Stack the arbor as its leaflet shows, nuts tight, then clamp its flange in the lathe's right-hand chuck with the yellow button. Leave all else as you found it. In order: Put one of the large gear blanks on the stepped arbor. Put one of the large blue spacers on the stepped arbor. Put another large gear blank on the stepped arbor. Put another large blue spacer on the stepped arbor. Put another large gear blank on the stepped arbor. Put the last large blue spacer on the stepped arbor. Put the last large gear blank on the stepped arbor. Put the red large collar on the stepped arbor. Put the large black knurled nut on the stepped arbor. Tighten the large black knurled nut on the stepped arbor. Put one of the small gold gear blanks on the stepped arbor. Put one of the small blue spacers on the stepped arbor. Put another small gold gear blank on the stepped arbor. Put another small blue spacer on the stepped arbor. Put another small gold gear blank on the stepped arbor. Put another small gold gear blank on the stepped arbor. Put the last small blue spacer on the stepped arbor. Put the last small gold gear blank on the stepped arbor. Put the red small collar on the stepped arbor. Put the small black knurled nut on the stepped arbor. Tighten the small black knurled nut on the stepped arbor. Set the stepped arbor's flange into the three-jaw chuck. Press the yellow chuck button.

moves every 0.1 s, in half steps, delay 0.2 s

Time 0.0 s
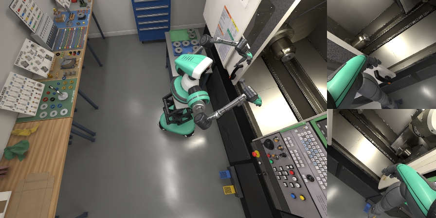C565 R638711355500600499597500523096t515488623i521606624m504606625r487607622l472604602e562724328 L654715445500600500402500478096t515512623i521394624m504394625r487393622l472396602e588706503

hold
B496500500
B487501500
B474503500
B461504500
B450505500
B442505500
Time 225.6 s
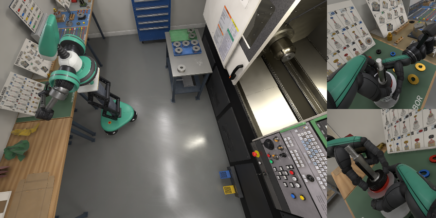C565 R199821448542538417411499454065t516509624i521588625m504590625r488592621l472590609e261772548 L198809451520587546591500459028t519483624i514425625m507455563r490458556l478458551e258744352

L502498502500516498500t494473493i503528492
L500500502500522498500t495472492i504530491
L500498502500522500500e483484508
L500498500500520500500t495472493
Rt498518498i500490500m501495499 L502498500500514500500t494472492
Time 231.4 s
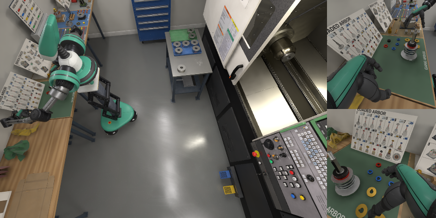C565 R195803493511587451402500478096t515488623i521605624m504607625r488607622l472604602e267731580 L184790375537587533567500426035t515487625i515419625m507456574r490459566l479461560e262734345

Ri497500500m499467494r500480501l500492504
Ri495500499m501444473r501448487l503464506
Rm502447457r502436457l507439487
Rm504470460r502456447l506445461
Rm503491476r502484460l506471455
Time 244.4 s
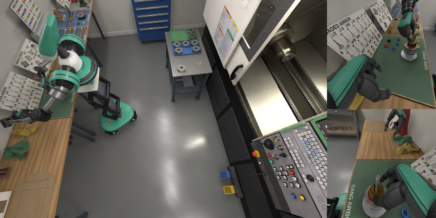C565 R194801452547587486472500404026t515519625i515575626m506543574r490540566l479539560e233750543 L184790375537587533567500426035t515487625i515419625m507456574r490459566l479461560e262734345

R449538552500522500500
R462558564500530500500
R467572572500534500500
R468576575500536500500e527516528
R469572571502536500500
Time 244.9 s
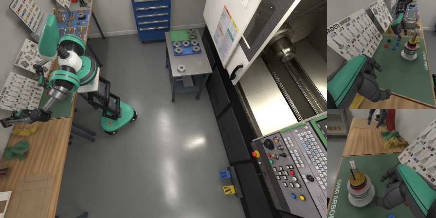C565 R180807463545587479458500409026t515519625i515575626m506543574r490540566l479539560e233751543 L184790375537587533567500426035t515487625i515419625m507456574r490459566l479461560e262734345

R472564561502532500500
R480548546500524500500
R486532529500516500500
R494514513
hold
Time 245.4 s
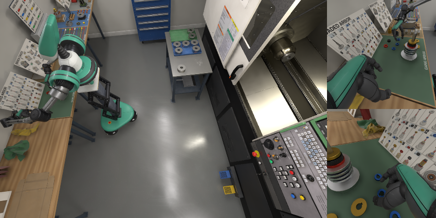C565 R172824479538586467434500425026t515519625i515575626m506543574r490540566l479539560e239755547 L184790375537587533567500426035t515487625i515419625m507456574r490459566l479461560e262734345

hold
R500502500t500501500i500498500
R497510494t500503499i500496499
R494520487t500507499i500492499m500500498r500501498l500501498
R490532485t500501500i500499500m499500500r500501500l501500500
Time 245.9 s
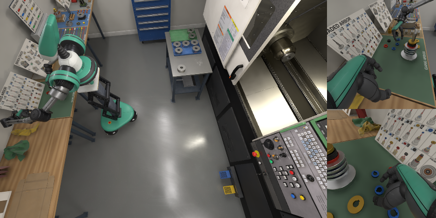C565 R171826481537587466432500427026t515519625i515575626m506543574r490540566l479539560e240756547 L184790375537587533567500426035t515487625i515419625m507456574r490459566l479461560e262734345

R488538484500500502500
R493536489m500500501r500500501l500500501
R499528496
R502516500
hold
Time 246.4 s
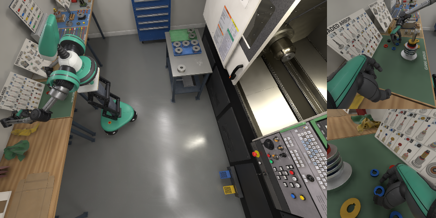C565 R169834477537586466432500427022t515521624i516572626m506543574r490540566l479539560e238759539 L184790375537587533567500426035t515487625i515419625m507456574r490459566l479461560e262734345

hold
hold
Rt500506500i499494500
hold
Ri500494500
Rt500502500i500496500
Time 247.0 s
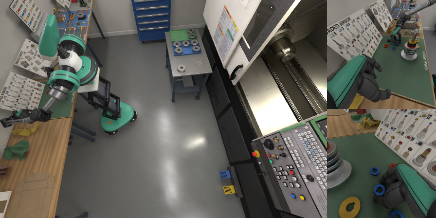C565 R169836477536587466432499427022t515521624i516573626m506543574r490540566l478539560e238760538 L184790375537587533567500426035t515487625i515419625m507456574r490459566l479461560e262734345

Rt500507499i501491498m500500499r500500499l501500499
Rt501514496i502484495m500500497r500500497l501500497
Rt502521494i503479493
Rm500500497r500500497
Rt500516496i502486496m500500497r500500497l500500498
Rt500515495i502487495m500500497l500500498
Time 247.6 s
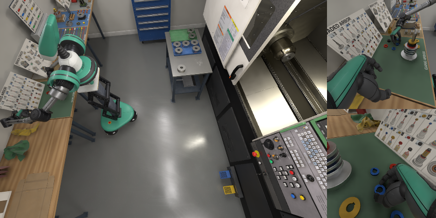C565 R169835477536587465432499427009t516528624i516562624m506543572r490540564l479539557e238760538 L184790375537587533567500426035t515487625i515419625m507456574r490459566l479461560e262734345

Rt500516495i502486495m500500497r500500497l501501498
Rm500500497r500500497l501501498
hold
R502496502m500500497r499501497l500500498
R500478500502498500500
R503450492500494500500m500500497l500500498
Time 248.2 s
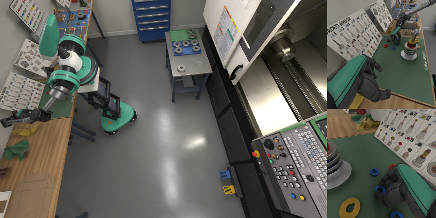C565 R169835477536587465432499427006t517530624i516560624m507543567r491540559l479540554e238760538 L184790375537587533567500426035t515487625i515419625m507456574r490459566l479461560e262734345

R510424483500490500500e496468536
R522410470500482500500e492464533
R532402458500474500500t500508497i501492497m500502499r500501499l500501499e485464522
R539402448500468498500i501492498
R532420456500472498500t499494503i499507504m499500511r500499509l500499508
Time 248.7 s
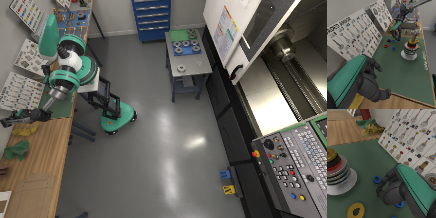C565 R171821474538587469437500422000t516540621i517551621m507543563r490541557l479540552e237754545 L184790375537587533567500426035t515487625i515419625m507456574r490459566l479461560e262734345

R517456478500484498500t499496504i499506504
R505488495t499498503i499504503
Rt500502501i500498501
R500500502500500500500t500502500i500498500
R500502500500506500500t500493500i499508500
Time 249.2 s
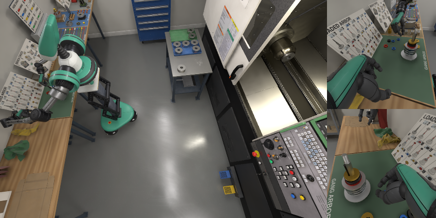C565 R178806467544587477452501412000t515536624i516557625m506544573r490540565l478539559e234750546 L184790375537587533567500426035t515487625i515419625m507456574r490459566l479461560e262734345

R498506498500516500500t500486500i499514500
R494516497500530500500t500484500i499517500
R493524495500544500500
R491530495500554500500t500494500
R491530495498560502500
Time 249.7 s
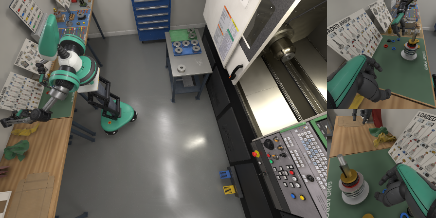C565 R177808466541587473443501418013t515527624i516567626m506544574r490540566l478539559e236750548 L184790375537587533567500426035t515487625i515419625m507456574r490459566l479461560e262734345

R491532493498560502500
R493532491498560502500
R493532489498558500500
R493530489498558500500
R491530489500558500500
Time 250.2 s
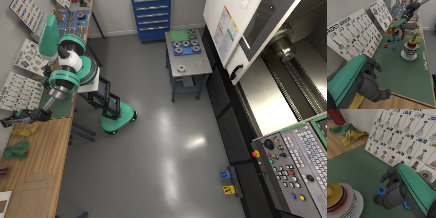C565 R174815464524587457412501452022t515521624i515573626m506544574r490540566l478539559e241751554 L184790375537587533567500426035t515487625i515419625m507456574r490459566l479461560e262734345

R491530491500556500500
R491526495500548500500
R492518497500536502500e522538470
R494510499502524502500
R498506500
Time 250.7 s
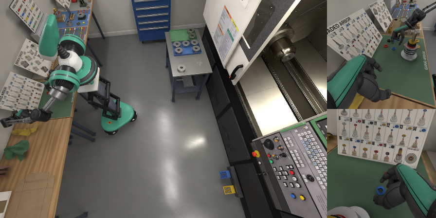C565 R171823461501586450400501499022t515521624i515573626m506544574r490540566l478539559e250765549 L184790375537587533567500426035t515487625i515419625m507456574r490459566l479461560e262734345

hold
hold
hold
R494510501
R488522502
R483534504500500498500
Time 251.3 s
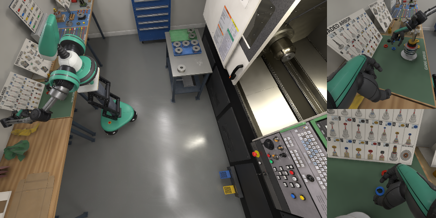C565 R170825461493587450401500513022t515521624i515573626m506544574r490540566l478539559e252767546 L184790375537587533567500426035t515487625i515419625m507456574r490459566l479461560e262734345

R485540504
R489538505
R498528502
R500514500
hold
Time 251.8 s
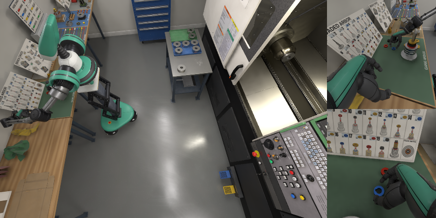C565 R166833462494587450401501513022t515521624i515573626m506544574r490540566l478539559e251769542 L184790375537587533567500426035t515487625i515419625m507456574r490459566l479461560e262734345

R500500500
hold
Rt500504500i499497500
Rt500506500i499494500
Ri500494500
Rt500505500i500494500
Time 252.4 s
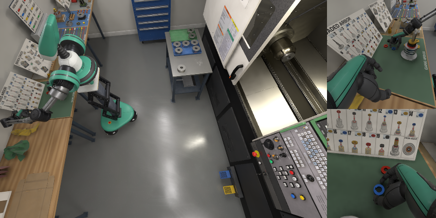C565 R166836462494587451401500513022t515521624i515572626m506544574r490540566l478539559e251770541 L184790375537587533567500426035t515487625i515419625m507456574r490459566l479461560e262734345

Rt500504500i500493500
Rt500502499i500496499
Rt500506498i501492497m500500498r500500498l501500499
Rm500500497r500500497l501500497
Rt500508499i501493499
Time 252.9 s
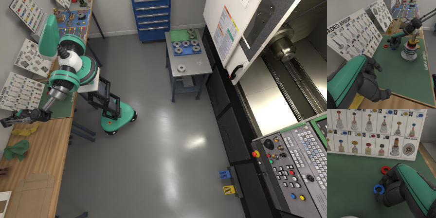C565 R166835462494587450401500513013t515527625i515566626m506544574r490540566l478539559e251770541 L184790375537587533567500426035t515487625i515419625m507456574r490459566l479461560e262734345

Rt500507499i501494499m500500497r500500497
Rt500508499i501493499m500500497r500500497l500500498
Rt500508498i501492498m500500497l500500498
Rt500510497i501491497m500500497r500500497l500500498
R500500500t500511497i501490497m500500497l500501498
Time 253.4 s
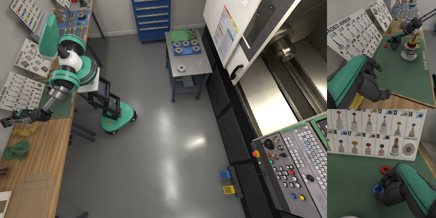C565 R166835462494587450401500513007t516531624i516561625m506544570r490540562l479540556e251770541 L184790375537587533567500426035t515487625i515419625m507456574r490459566l479461560e262734345

R500484500t501512496i502489496m500500497r500501498l500501498
R500466498500498500500t501513496i502488496
R502448496500488500500t501508497i501492497m500501498r500501498l500501498
R507442495500476500500t500506498i500494498m500501498r500501498
R511444491500462500500t501507498i501493498
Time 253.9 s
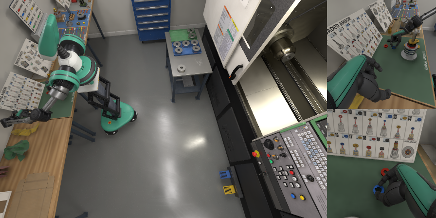C565 R166832462494587450401500513006t515531624i516561625m506544565r490541559l478541553e251769543 L184790375537587533567500426035t515487625i515419625m507456574r490459566l479461560e262734345

R514452488500450500500t501510497i501491497r500501499
R516454486500442500500t501512497i502489497r500501499
R516452486500438500500t501514496i502487495
R516450486500436500500t501516495i502485494r499501499
R516450486500436500500t502517494i503483493
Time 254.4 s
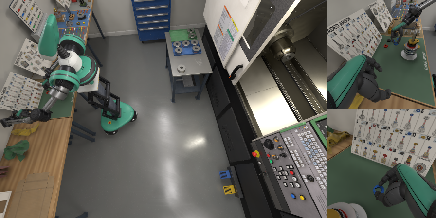C565 R171818459514587453404500473007t515531624i516561625m506545563r490542556l478541551e243756550 L184790375537587533567500426035t515487625i515419625m507456574r490459566l479461560e262734345

R518448482498436500500m500500499
R521448478498436500500
R521448478498434500500l500500499
R521450478500434500500
R521452480500436498500
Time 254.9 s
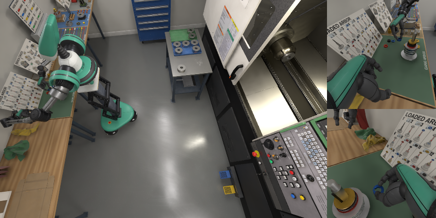C565 R177805455537587467433500426007t515531624i517561625m506545562r489543556l478541551e234748547 L184790375537587533567500426035t515487625i515419625m507456574r490459566l479461560e262734345

R521450478500436498500
R523450479500436498500
R523450479500436500500
R525452479500436500500
R525452479500436500500e468460417
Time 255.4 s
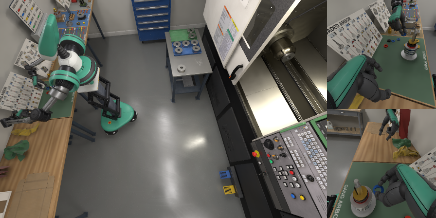C565 R182794451549587489479500402007t515531624i517561625m506545562r489543556l478541551e226745532 L184790375537587533567500426035t515487625i515419625m507456574r490459566l479461560e262734345

R525454481502440500500
R520456482502446500500
R518468486502458500500
R513480492500472500500t502514495i501486495
R506490497500486500500t501508498i500492498
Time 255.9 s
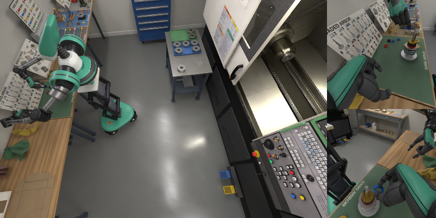C565 R188782448547587516532500405007t515531624i517561625m506545562r489543556l478541551e219736513 L184790375537587533567500426035t515487625i515419625m507456574r490459566l479461560e262734345

Rt501506498i500494498
R500498500502498498500i500494498
hold
R500500500500500500500
R500500500
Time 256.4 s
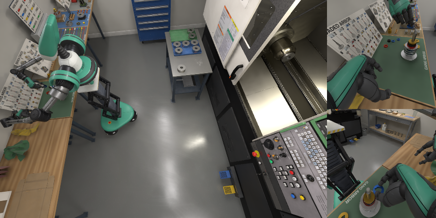C565 R189779447545587522545500411007t515531624i516561625m506545562r489543556l478541551e219734507 L184790375537587533567500426035t515487625i515419625m507456574r490459566l479461560e262734345

hold
R504498502
R513500508
R527500513
R536502519
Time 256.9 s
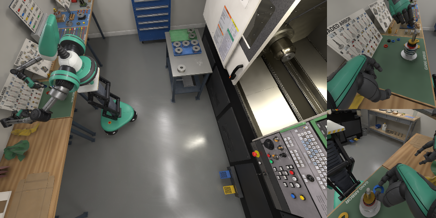C565 R190779447545587523545500411007t515531624i516561625m506545562r489543556l478541551e219734507 L184790375537587533567500426035t515487625i515419625m507456574r490459566l479461560e262734345

R536502521500502500500
R524510515
R511520507
R502526500
R500528498
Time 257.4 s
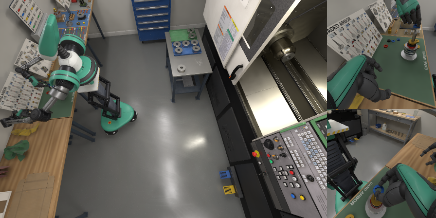C565 R197780451544587522544501410007t515531624i516561625m506545562r489543556l478541551e220738518 L184790375537587533567500426035t515487625i515419625m507456574r490459566l479461560e262734345

R500526500
R500522502
R500512502
R502504500
hold
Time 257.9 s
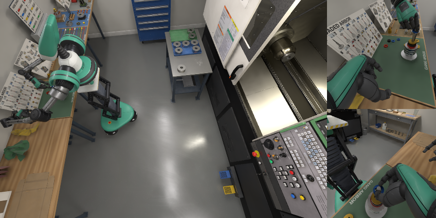C565 R197787451545587522544500410007t515531624i516561625m506545562r489543556l478541551e221741518 L184790375537587533567500426035t515487625i515419625m507456574r490459566l479461560e262734345

hold
R500500500
R500504500
R500508500
R500510500
R500510500
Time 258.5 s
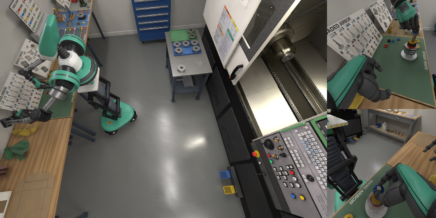C565 R197788451545587522544500410007t515531624i516561625m506545562r489543556l478541551e221741517 L184790375537587533567500426035t515487625i515419625m507456574r490459566l479461560e262734345

R500512500
R500510500
R500510502e498496500
R500510502500498502500
R500512502t501507499i501493498
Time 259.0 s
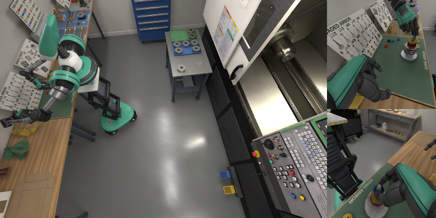C565 R197791451545587522544500410007t515531623i516561625m506545562r489543556l478541551e221742517 L184790375537587533567500426035t515487625i515419625m507456574r490459566l479461560e262734345

R500510502t500509498i501490497
R500506502t500506499i501493498
hold
hold
R502510500
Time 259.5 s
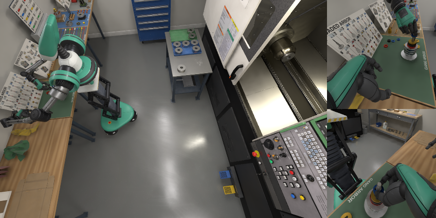C565 R197793451544587522545500411006t516532624i515562625m506545562r489543556l478541551e221742516 L184790375537587533567500426035t515487625i515419625m507456574r490459566l479461560e262734345

R502522502498500498500
R502530502
R502532500t500506498i501492498
R502532500t500508497i501490497
R502526500t501511497i502488496
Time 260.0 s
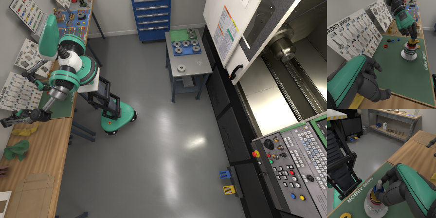C565 R197796451545587522545499410006t516532624i516562625m506545562r489543556l478541551e222744515 L184790375537587533567500426035t515487625i515419625m507456574r490459566l479461560e262734345

R502514502t501513496i502486495
R502506500t500507498i501492497
hold
Rt501509498i502491497
R500500500t501511497i502489497
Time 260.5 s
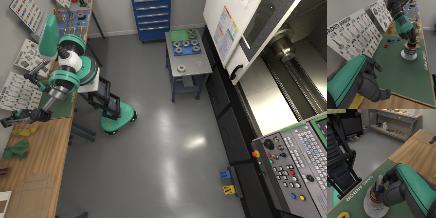C565 R197801451545587522545499411007t515532624i516562625m506545562r489543556l478541551e223745513 L184790375537587533567500426035t515487625i515419625m507456574r490459566l479461560e262734345

hold
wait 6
Ri501489496
Rt500508498i501492497m500500502r500500501l501500501
Rt500497500i500503500m500499505r500499502l501499503
Rt499486501i499515501m500499510r501498505l501498507
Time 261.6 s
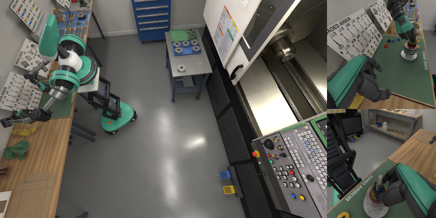C565 R197801451545587522545499411007t516532624i516561625m506545562r489543556l478541551e223745513 L184790375537587533567500426035t515487625i515419625m507456574r490459566l479461560e262734345

Rt499483501i499518501m500499506r501498508l501498505
Rt499481500i499515500l500499503
R500498500t500491500m500500502l500500502
Rt500497500m500500504r500500502
Rt500501500r500500502
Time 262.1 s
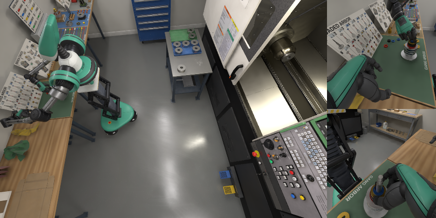C565 R197802451545587522545499411026t515519625i515576626m506543570r490540562l479539556e223745513 L184790375537587533567500426035t515487625i515419625m507456574r490459566l479461560e262734345

Rl500500502
hold
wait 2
R498494500l501500500
R494484497
R477478489
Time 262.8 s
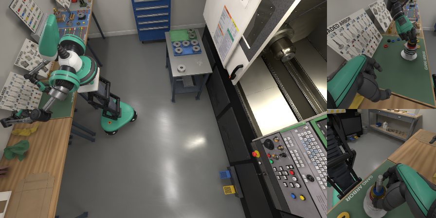C565 R197801451545587522545499411033t515514624i515580625m506543574r491540566l478539559e223745513 L184790375537587533567500426035t515487625i515419625m507456574r490459566l479461560e262734345

R454480478
R447474473502502500500
R451462474502506500500
R466446484502512500500
R484434496502516500500e485476538
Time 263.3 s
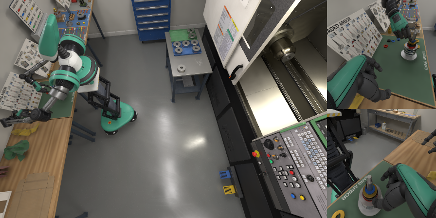C565 R189797447546586521544499410033t515514624i515580625m506543574r491540566l479539559e221740501 L184790375537587533567500426035t515487625i515419625m507456574r490459566l479461560e262734345

R496438514502520502500
R506462529500526500500
R514492546498534500500
R524526564498540500500
R530548578500546500500
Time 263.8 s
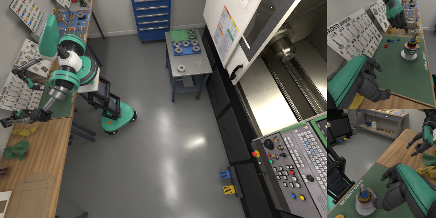C565 R185784446547587517532501405033t515514624i515580625m506543574r491540566l479539559e219735509 L184790375537587533567500426035t515487625i515419625m507456574r490459566l479461560e262734345

R535562589500550498500
R537566593498552498500e575522638
R538568596498552500500
R539568594500552500500
R537566593500552500500
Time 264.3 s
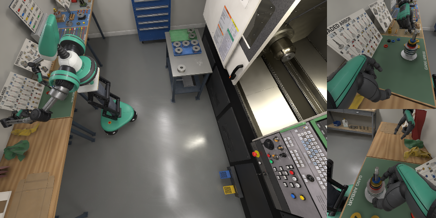C565 R193795466550587495489501401033t515514624i515580625m506543574r491540566l479539559e231744546 L184790375537587533567500426035t515487625i515419625m507456574r490459566l479461560e262734345

R537568593500552500500
R539568592500552500500
R539566590500552500500
R538564585500548500500
R531556576500542500500
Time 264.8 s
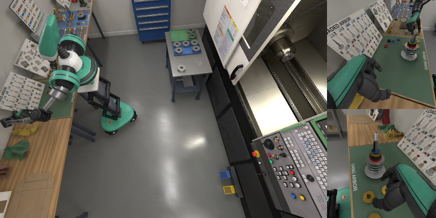C565 R202813489542587473445501416033t515514624i515580625m506543574r491540566l479539559e254741571 L184790375537587533567500426035t515487625i515419625m507456574r490459566l479461560e262734345

R523542555500532500500
R514526534500520500500
R506512515
hold
hold
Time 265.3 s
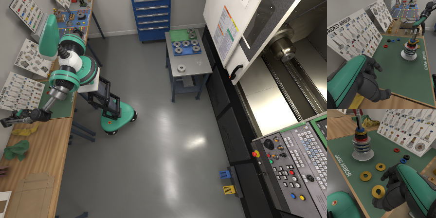C565 R209825505531587461421500439033t515514624i515580625m506543574r491540566l479539559e267736579 L184790375537587533567500426035t515487625i515419625m507456574r490459566l479461560e262734345

R497508494
R496520487
R494532483e484524486
R492538483
R493534489
